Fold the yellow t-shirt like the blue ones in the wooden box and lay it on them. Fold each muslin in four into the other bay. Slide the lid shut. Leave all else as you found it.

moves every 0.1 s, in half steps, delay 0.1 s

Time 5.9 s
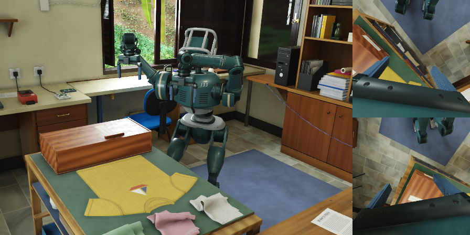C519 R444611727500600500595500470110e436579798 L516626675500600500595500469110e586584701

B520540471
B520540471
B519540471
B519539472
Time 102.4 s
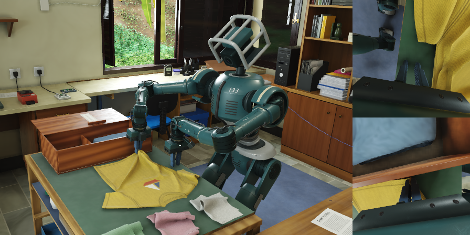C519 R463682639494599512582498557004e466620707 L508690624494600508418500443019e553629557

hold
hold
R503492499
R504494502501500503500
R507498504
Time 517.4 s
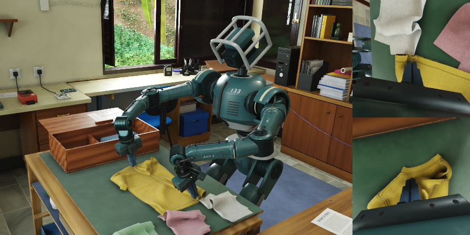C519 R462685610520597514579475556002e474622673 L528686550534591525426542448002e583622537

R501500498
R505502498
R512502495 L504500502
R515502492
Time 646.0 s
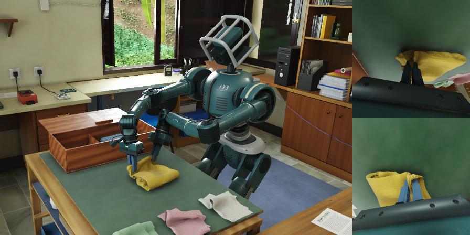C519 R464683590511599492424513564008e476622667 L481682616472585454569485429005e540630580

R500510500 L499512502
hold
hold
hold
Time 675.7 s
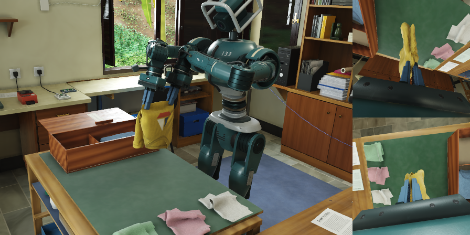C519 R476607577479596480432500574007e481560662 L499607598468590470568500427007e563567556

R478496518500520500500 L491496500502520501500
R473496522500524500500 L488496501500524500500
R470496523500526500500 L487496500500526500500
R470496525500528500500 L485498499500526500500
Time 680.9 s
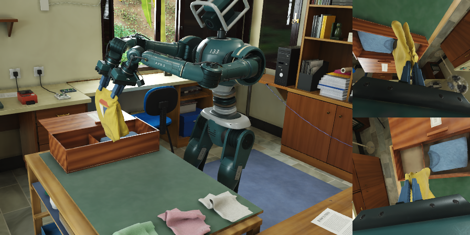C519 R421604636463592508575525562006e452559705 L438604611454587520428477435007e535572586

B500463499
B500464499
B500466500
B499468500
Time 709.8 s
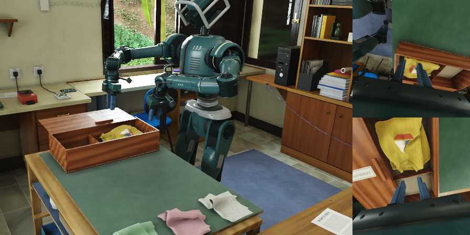C519 R428635659494600495557499418031e432581736 L480640646480594529418500442030e557584593

R518544482
R517548479502500501503
R516550481503500499500
R515550483
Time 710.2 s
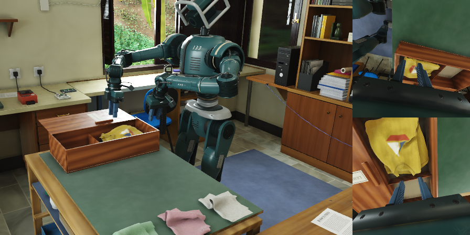C519 R432645655494600496558500418036e434586731 L480640646480594529418500442030e557584593

R516552486
R513552487501500498500e514520485
R513552488e514518480
R511552492501500498500
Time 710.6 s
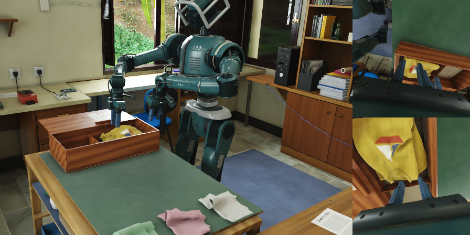C519 R435656652495600497558500418036e438591727 L480640646480594529418500442030e557584593

R510554494
R507554495501500498500
R504550496
R501544498
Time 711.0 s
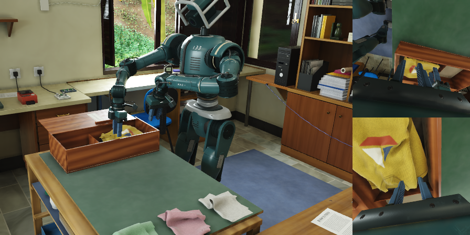C519 R437668650497600498558500418036e441597724 L480640646480594529418500442030e557584593

R500536500
R500526500
R500512500
hold
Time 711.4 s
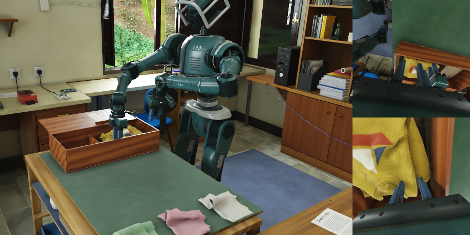C519 R437675650497600498558500418036e443600724 L480640646480594529418500442030e557584593

R500500500
hold
R500500500500500500491
hold
R501502498500500500482
hold
R501502498500500500474
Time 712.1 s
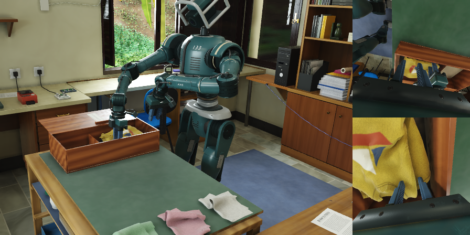C519 R437675650497600498558500418036e443600723 L480640646480594529418500442030e557584593

R501502498
R502502496500500500470
hold
R503502499
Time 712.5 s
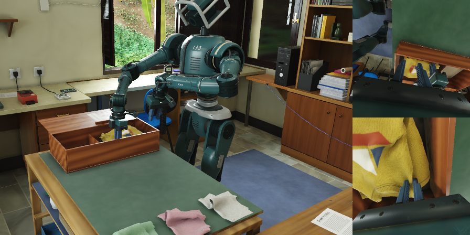C519 R437675649497600498558500418007e443600723 L480640646480594529418500442030e557584593

hold
hold
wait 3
R504496496
R505492494
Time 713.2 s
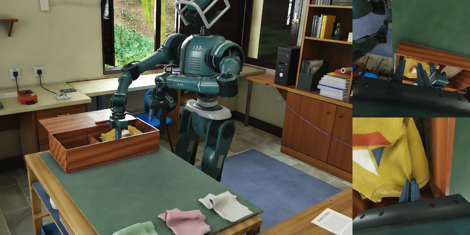C519 R437675649497600498558500418003e444600723 L480640646480594529418500442030e557584593

R508488493
R507488495
R504492496
hold
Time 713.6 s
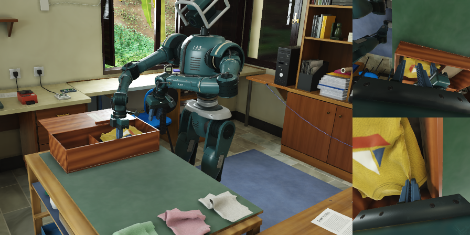C519 R439673648497600498558500418003e444599722 L480640646480594529418500442030e557584593

hold
hold
R501502498
R504502497
R507502495
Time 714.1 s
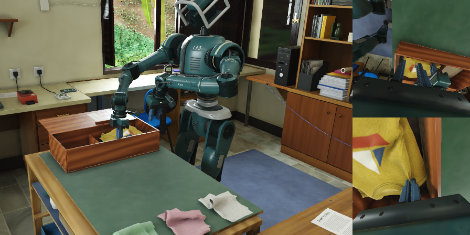C519 R439673648497600498558500418003e444599722 L480640646480594529418500442030e557584593

R507504495
R506504496
R506502496
R504502497501500498500
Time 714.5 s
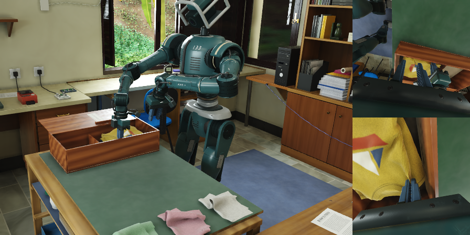C519 R441674647497600498558500418003e445600721 L480640646480594529418500442030e557584593

hold
R500500500
hold
R500500500500500500513
hold
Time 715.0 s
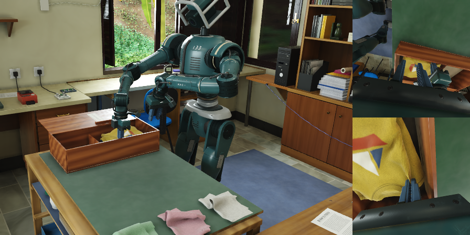C519 R441674647498600498558500418003e445600720 L480640646480594529418500442030e557584593

hold
hold
hold
hold
R501490498
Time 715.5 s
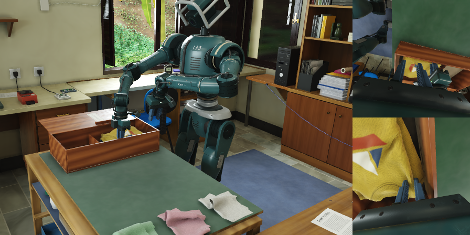C519 R441674647498600498558500418016e445600720 L480640646480594529418500442030e557584593

R503478499
R502468501499500502503e487478504
R503462504499500502507
R503460517
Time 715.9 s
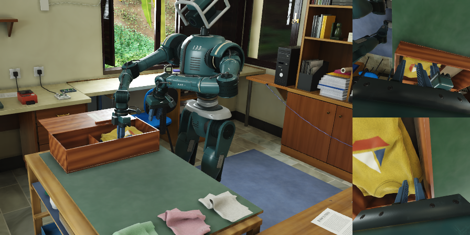C519 R441669647497600498558500418021e444597721 L480640646480594529418500442030e557584593

R501462534500502500504
R501468547
R501472556501500498504
R501482561
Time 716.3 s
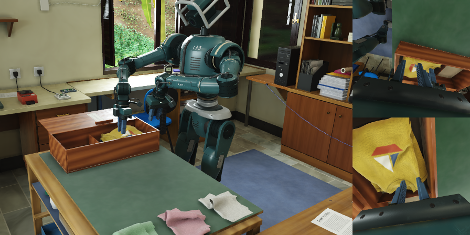C519 R442660656496600497557500418031e436593731 L480640646480594529418500442030e557584593

R501494561501500498504
R502502564
R500504567500500500503
R499506569e483494561
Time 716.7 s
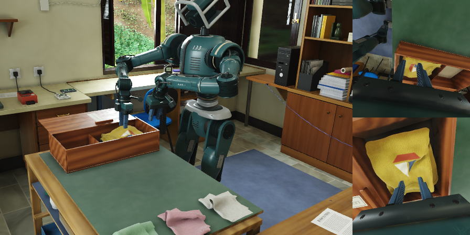C519 R442659668497600497557500418038e432593741 L480640645480594529418500442030e557584593

R499508564
R499508551503500499500
R502514537
R501524521
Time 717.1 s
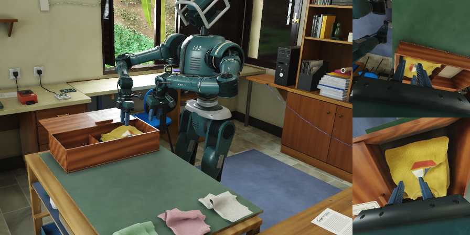C519 R442662681497600498558500418038e430593755 L480640646480594529418500442030e557584593

R500534509
R500536504
R501530503
R502518501
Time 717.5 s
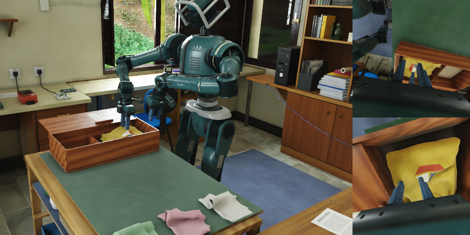C519 R442668683497600498557500418038e430595756 L480640645480594529418500442030e557584593

hold
hold
hold
R498504499
R498508499
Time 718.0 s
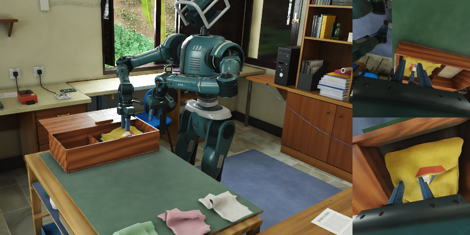C519 R442669683497600498557500418038e431597755 L480640646480594529418500442030e557584593

R500512500
R500512500
R500510500
R500510500
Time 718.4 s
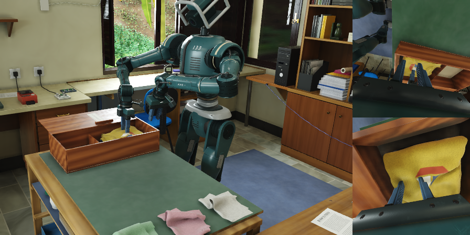C519 R442672683497600498557501418038e431598755 L480640646480594529418500442030e557584593

R500512500
R500512500
R500510500
R500512500
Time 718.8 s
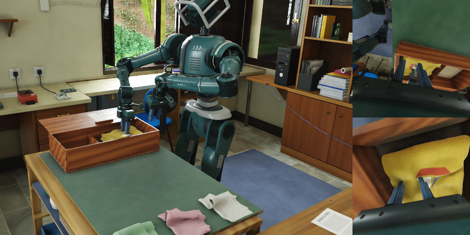C519 R442674683497600498557500418038e431599755 L480640646480594529418500442030e557584593

R500512500
R500512500
R500498500
hold
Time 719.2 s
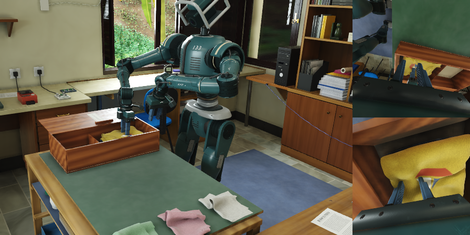C519 R442675683497600498557501418038e432599755 L480640646480594529418500442030e557584593

R500502500
hold
hold
hold
R502490501 L496496498500494500500
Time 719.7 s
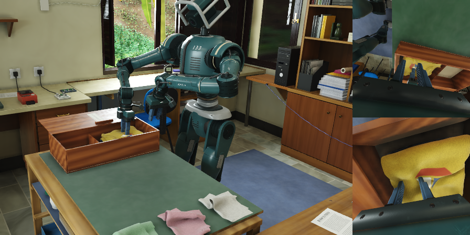C519 R442674683497600498557501418038e432599755 L480640646480594529418500442030e557584593

R502476501 L495494497498486499503
R500462500 L492490494496480498500
R498452499498498499500 L490486493496474498500
R498446499 L487484491497468496500
